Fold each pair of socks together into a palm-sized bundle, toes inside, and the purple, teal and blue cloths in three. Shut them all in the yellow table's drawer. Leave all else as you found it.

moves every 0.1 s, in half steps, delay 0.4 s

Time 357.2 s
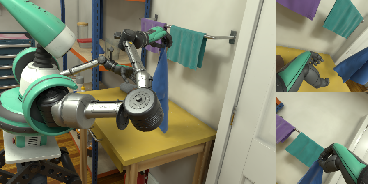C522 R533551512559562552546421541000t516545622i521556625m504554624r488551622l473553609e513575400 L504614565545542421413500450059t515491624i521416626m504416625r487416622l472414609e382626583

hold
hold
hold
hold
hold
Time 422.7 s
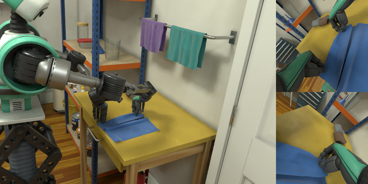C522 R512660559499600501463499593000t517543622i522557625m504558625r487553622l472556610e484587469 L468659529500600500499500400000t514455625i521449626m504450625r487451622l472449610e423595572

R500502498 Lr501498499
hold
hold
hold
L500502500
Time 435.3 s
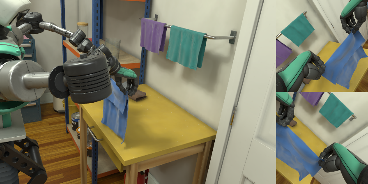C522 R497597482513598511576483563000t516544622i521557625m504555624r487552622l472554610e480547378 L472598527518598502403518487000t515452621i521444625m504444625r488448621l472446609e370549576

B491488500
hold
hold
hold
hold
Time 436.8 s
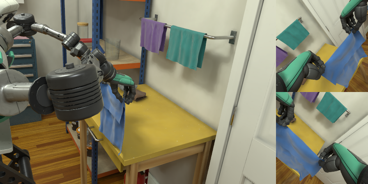C522 R495597465513598511576483563000t516544622i521557625m504555624r487552622l472554610e478547358 L470599510518598502403518487000t515452621i521444625m504444625r488448621l472446609e367549556

hold
hold
hold
hold
hold
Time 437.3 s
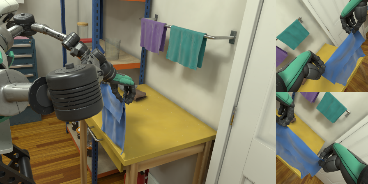C522 R495597465513598511576483563000t516544622i521557625m504555624r487552622l472554610e478547358 L470598510518598502403518487000t515452621i521444625m504444625r488448621l472446609e367549556

hold
hold
hold
hold
hold
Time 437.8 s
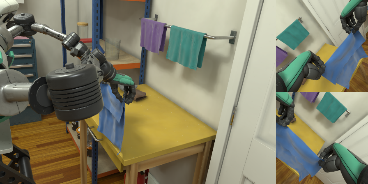C522 R495597465513598511576483563000t516544622i521557625m504555624r487552622l472554610e478547358 L470598510518598502403518487000t515452621i521444625m504444625r488448621l472446609e367549556

hold
hold
hold
hold
hold
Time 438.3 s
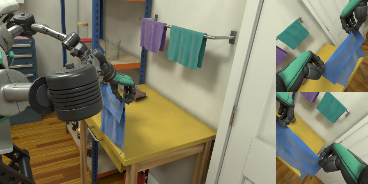C522 R495597465513598511576483563000t516544622i521557625m504555624r487552622l472554610e478547358 L470598510518598502403518487000t515452621i521444625m504444625r488448621l472446609e367549556

hold
hold
hold
hold
hold
hold
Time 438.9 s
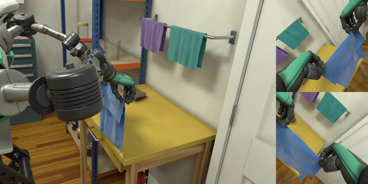C522 R495597465513598511576483563000t516544622i521557625m504555624r487552622l472554610e478547358 L470598510518598502403518487000t515452621i521444625m504444625r488448621l472446609e367549556

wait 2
R498500498498498502500 L498500498500500502500
R495502497497498505500 L495498497499500506500
R493506497493496507500 L493498495498500512500
R491508495490494512500 L491500493498500516500
R489510494488494514500 L491500493498500516500
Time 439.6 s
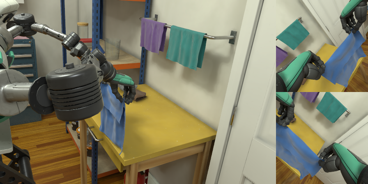C522 R495597465513598511576483563000t516544622i521557625m504555624r487552622l472554610e478547358 L470598510518598502403518487000t515452621i521444625m504444625r488448621l472446609e367549556

R489508494490494512500 L491498493498500516500
R489506496491494509500 L491498495498500514500
R493504497495496507500 L493498497
L495498497499500504500
hold
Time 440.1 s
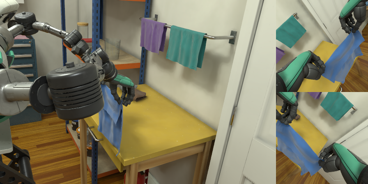C522 R493599463505600505574493567000t516544622i521557625m504555624r487552622l472554610e478547359 L468599509507600501401507486000t515452621i521444625m504444625r488448621l472446609e370547555

L500500500
hold
hold
R500504500498500500500e504520501 L500504500e503522506
R500520500e514568502 L500520500e510568511
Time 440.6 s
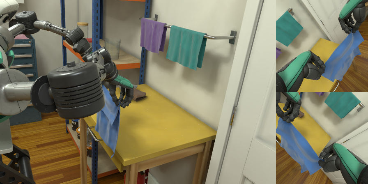C522 R492600463500600501572500569000t516544622i521557625m504555624r487552622l472554610e478547360 L466598508500600499401500486000t515452621i521444625m504444625r488448621l472446609e371546555

R500540502e519610503 L500538500e515610516
R500552502e519628503 L502552502e518630513
R502550500e515626506 L502552502e518628509
R502542500e511618508 L500544502e519618505
R498530498e510602513 L498528498e520602501
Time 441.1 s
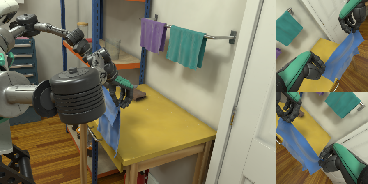C522 R492602463500600500572500569000t516544622i521557625m504555624r487552622l472554610e479552360 L466600508500600500401500486000t515452621i521444625m504444625r488448621l472446609e372551556

Re504576514 Le517576495
R498498498
hold
hold
hold
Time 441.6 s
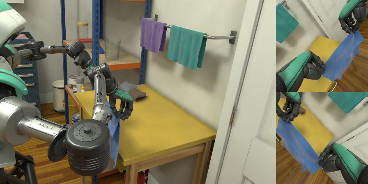C522 R492614463500600500572500569000t516544622i521557625m504555624r487552622l472554610e483584362 L466612508500600499401500486000t515452621i521444625m504444625r488448621l472446609e377583558

hold
R500500502
hold
hold
hold
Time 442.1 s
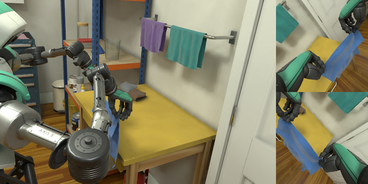C522 R491614462500600500572500569000t516544622i521557625m504555624r487552622l472554610e483588363 L466612508500600499401500486000t515452621i521444625m504444625r488448621l472446609e378587557

hold
hold
hold
hold
hold
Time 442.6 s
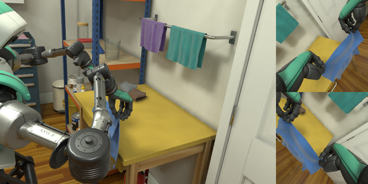C522 R492614463500600500572500569000t516544622i521557625m504555624r487552622l472554610e483588363 L466612508500600499401500486000t515452621i521444625m504444625r488448621l472446609e378587557

hold
hold
hold
hold
hold
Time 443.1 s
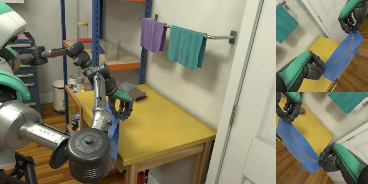C522 R492614463500600500572500569000t516544622i521557625m504555624r487552622l472554610e483588363 L466612508500600499401500486000t515452621i521444625m504444625r488448621l472446609e378587557

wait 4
R509500505 L509500505
R520502511 L518500511
R535506519 L533504519502500500500
R546510525502500500500 L545506528
R551514529 L551510529
R549518527 L549514527
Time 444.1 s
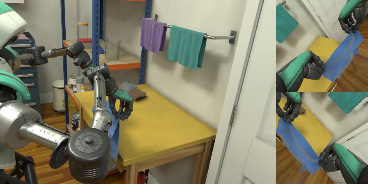C522 R492614463500600500572500569000t516544622i521557625m504555624r487552622l472554610e483588363 L466612508500600499401500486000t515452621i521444625m504444625r488448621l472446609e378587557

R544520524 L546520525
R540522522 L542522524
R536528521498498500500 L540530522500500500500
R533536519498498502500 L536538521500500502500
R531540518498498502500 L535544519499500504500
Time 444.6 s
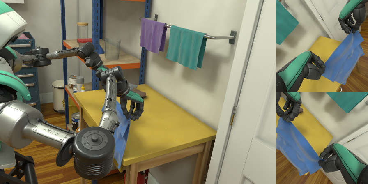C522 R502616469500600500572500569000t516544622i521557625m504555624r487552622l472554610e485590369 L477614514500600500401500486000t515452621i521444625m504444625r488448621l472446609e384589555

R531542518496498503500 L535546519499500504500
R531540518496498503500 L535546519501500504500
R529540518496498503500 L533544519501500504500
R529540516496498503500 L533544519501500504500
R529540516497498505500 L533544519499500504500
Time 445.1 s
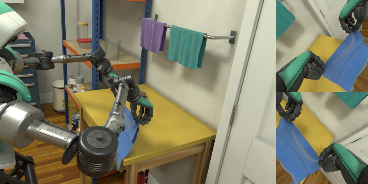C522 R513625475498600499571502570000t516544622i521557625m504555624r487552622l472554610e486593375 L488623520497600500401497487000t515452621i521444625m504444625r488448621l472446609e389592553

R531540518 L533544519499500504500
R529540518496500503500 L533544519501500504500
R529542516496498503500 L533546517501500504500
R529542516496498503500 L533546517501500504500
R529544516496498503500 L531546518499500506500
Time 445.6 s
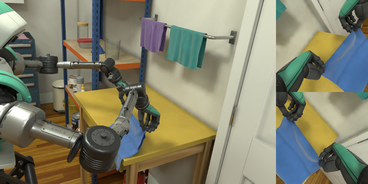C522 R521636479494600495570508571000t516544622i521557625m504555624r487552622l472554610e486597382 L497635525493600499401493487000t515452621i521444625m504444625r488448621l472446609e396596549

R527542516496498503500 L531546518499500506500
R529542516497498505500 L531544518501500504500
R529538516497498505500 L531540518501500504500
R522528513496498503500 L524530515501500504500
R514518510498498500500 L517520507
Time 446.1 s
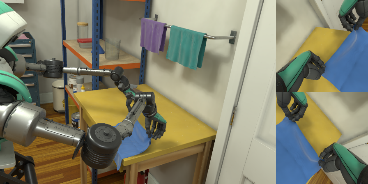C522 R529647483491599491568512572000t516544622i521557625m504555624r487552622l472554610e486600391 L505648530488599498402487487000t515452621i521444625m504444625r488448621l472446609e404599543

R507508505 L509508503500498500500
hold
L498498500500500500500
hold
hold
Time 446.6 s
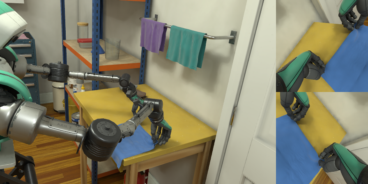C522 R535656487488599488566517573000t516544622i521557625m504555624r487552622l472554610e484601400 L512657534483599498402483487000t515452621i521444625m504444625r488448621l472446609e412600535

hold
hold
hold
hold
hold
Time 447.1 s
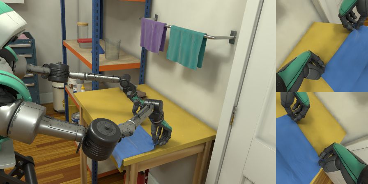C522 R535656487488599488566517573000t516544622i521557625m504555624r487552622l472554610e484602401 L512657534483599498402483487000t515452621i521444625m504444625r488448621l472446609e412600534

hold
hold
hold
hold
hold
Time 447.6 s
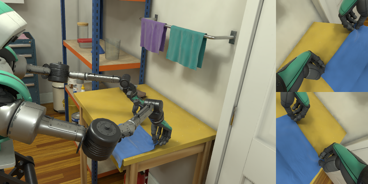C522 R535656487488599488566517573000t516544622i521557625m504555624r487552622l472554610e484602401 L512657534483599498402483487000t515452621i521444625m504444625r488448621l472446609e412600534

hold
R502500502 L502500502
R505500503 L507500505
R509502507 L511502506
R513504508 L513502508
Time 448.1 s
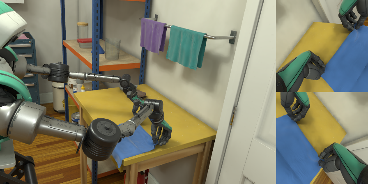C522 R535656487488599488566517573000t516544622i521557625m504555624r487552622l472554610e484602401 L512657534483599498402483487000t515452621i521444625m504444625r488448621l472446609e412600534

R516504510 L516504510
R516504510 L518504509
R515504508 L518504509
R513504508 L515502508
R511502506 L511502506
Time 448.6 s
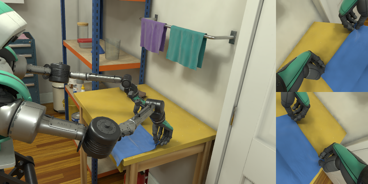C522 R537657488488599488566517573000t516544622i521557625m504555624r487552622l472554610e484601403 L514658535483599498402483487000t515452621i521444625m504444625r488448621l472446609e414600532

R507500505 L507500505
hold
L500500502
L500500500
R500500500
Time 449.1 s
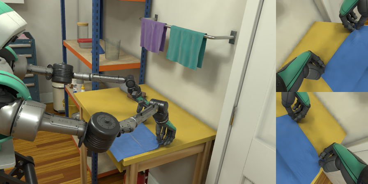C522 R541658491488599488566517573000t516544622i521557625m504555624r487552622l472554610e483601409 L518659538483598498402483487000t515452621i521444625m504444625r488448621l472446609e419598526

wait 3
R502498502t501508497i499492497r500501500l500501500 L502500502t501495498i500506498l500499500
R505498503t500498500i499500499m500505501r500508500l499507501 L504498501t500506501i500499499m500495500r499492501l499492501
R505498503t499483502i500511500m500514501r500518501l499512501 L504498501t500520503i500488500m500487500r500488500l499488501
R506498501t499476502i500515500m500516501r500521500l499518500 L504498501t500526504i500483501m500485501r500484500l500485500
R507498503t499478502i500515501m500513501r500514499l501514499 L505498503t500522503i500485501m500487501
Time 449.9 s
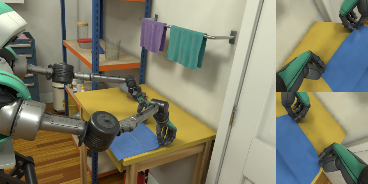C522 R541658491488599488566517573000t516544622i521557625m504555624r487552622l472554610e483600410 L519659538483599498402483487000t515452621i521444625m504444625r488448621l472446609e420598526

R505498503t500488500i500508500r500507499l501510499 L504498501r500490500l501491499
R503498504t500496500m500503500l501505499 L504498501r500494500l501493500
R505498503 L505498503
R507498503 L505498503l500498500
L504496501
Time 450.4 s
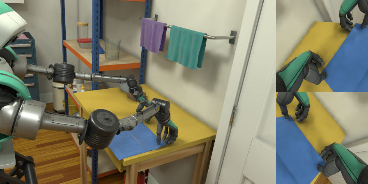C522 R543657492488599488566517573032t515524624i521571625m504571625r487572622l471571610e482600412 L520659539483599498402483487030t515475625i521429626m504430625r488432622l472431610e422596523

R504492501 L505490503
R503484504 L504482501
R502474502 L502474502
R500468500 L498468500
R493460495e513484482 L491462497
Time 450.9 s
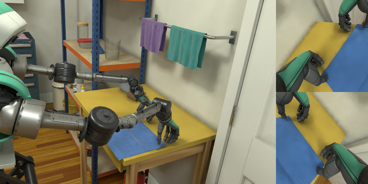C522 R544657493488599488566517573039t515520624i521574625m504574625r487574622l472576609e482599414 L521659539483599498402483487038t515480625i521427625m504427626r488426622l472424609e424595520

R487460494e514484474 L487462494
R491474493e509490480 L489474494
R495490497e505498495
hold
hold
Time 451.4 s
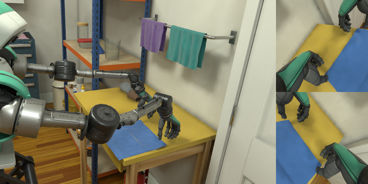C522 R544651493488599488566517573039t515520624i521574625m504574625r487574622l472576609e483596413 L521652540483599498402483487038t515480625i521427625m504427626r488426622l472424609e423593523

R493494497502500498500 L492492499501498496500e480500527
R482486489507502493500 L479488493503496491500
R466480479512502488500 L459482486502496484500
R455474470518502485500 L446476478503494477500
R451474467520504483500 L440476475504494473500
